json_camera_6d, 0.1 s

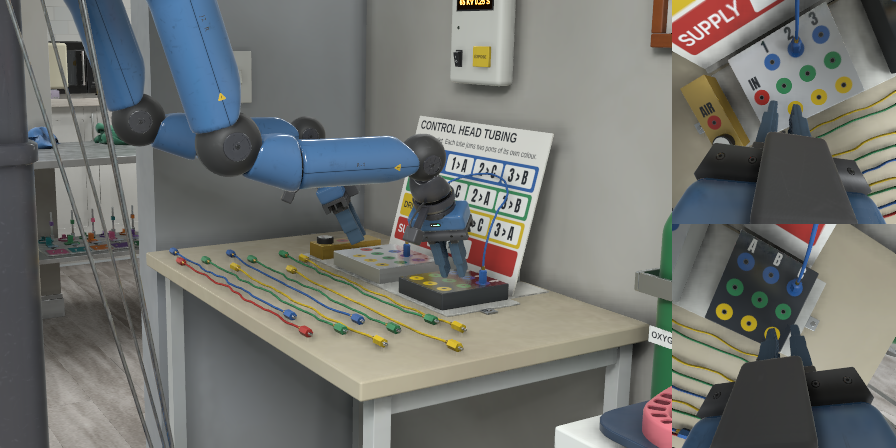R 201 74 1633, 29 81 51, 90 -5 -43, 20. L 41 21 1902, 44 86 25, -12 34 -93, 20. Base. Camera 466, 1 -98 -20
{"right": {"position": [0.201, 0.074, 1.633], "rotation": [0.320, -0.585, 0.745, 0.903, -0.048, -0.426], "gripper": 0.020}, "left": {"position": [0.041, 0.021, 1.902], "rotation": [0.889, -0.382, -0.253, -0.121, 0.336, -0.934], "gripper": 0.020}, "base": [0.000, 0.000, 0.000]}

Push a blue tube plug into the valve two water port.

{"right": {"position": [0.183, 0.072, 1.626], "rotation": [0.261, -0.476, 0.839, 0.931, -0.107, -0.350], "gripper": 0.020}, "left": {"position": [0.015, 0.017, 1.909], "rotation": [0.918, -0.242, -0.315, -0.210, 0.377, -0.902], "gripper": 0.020}, "base": [0.000, 0.000, 0.000]}
